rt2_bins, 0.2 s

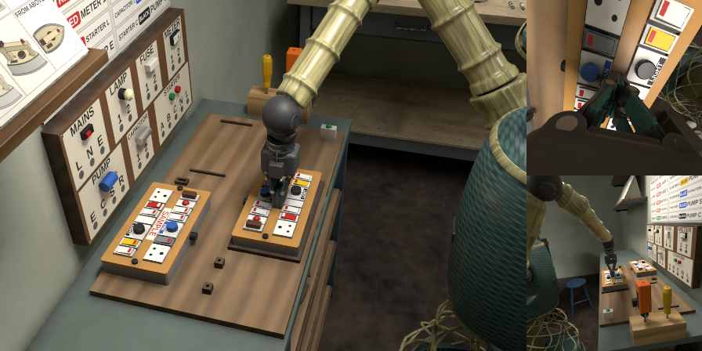R 600 -6 76, 1 0 -100, -100 -3 -1, 0. Camera 329 1011 965, 23 -75 -62, -96 -29 -1

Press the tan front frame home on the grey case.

0 129 129 138 126 127 129 255
